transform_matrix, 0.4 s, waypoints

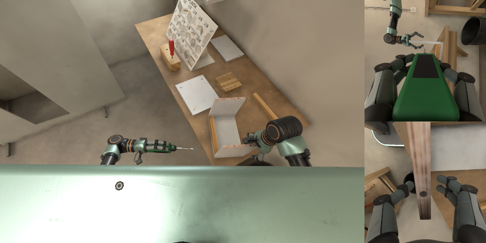R 290 -307 125, 0 0 -100, 100 7 0, 46, tips 0 -32 145, 12 31 147, -12 31 147. L 296 72 101, -7 -100 0, 0 0 -100, 35, tips 0 26 144, 12 -27 146, -12 -26 146. Base. Camera 112 -1 786, 42 0 -91, 1 -100 0
right matrix: -0.073 0.997 0.001 0.290 0.997 0.073 -0.002 -0.307 -0.002 0.000 -1.000 0.125; gripper: 0.046; thumb: 0.000 -0.032 0.145; index: 0.012 0.031 0.147; middle: -0.012 0.031 0.147
left matrix: -0.998 -0.001 -0.067 0.296 0.067 0.004 -0.998 0.072 0.001 -1.000 -0.004 0.101; gripper: 0.035; thumb: 0.000 0.026 0.144; index: 0.012 -0.027 0.146; middle: -0.012 -0.026 0.146
base: 0.000 0.000 0.000

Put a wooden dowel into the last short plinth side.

right matrix: 0.008 0.999 0.053 0.329 1.000 -0.007 -0.017 -0.374 -0.017 0.053 -0.998 0.146
left matrix: -0.998 0.000 -0.067 0.296 0.067 0.006 -0.998 0.072 0.001 -1.000 -0.006 0.101; gripper: 0.020; thumb: 0.000 -0.016 0.120; index: 0.012 0.006 0.132; middle: -0.012 0.008 0.131
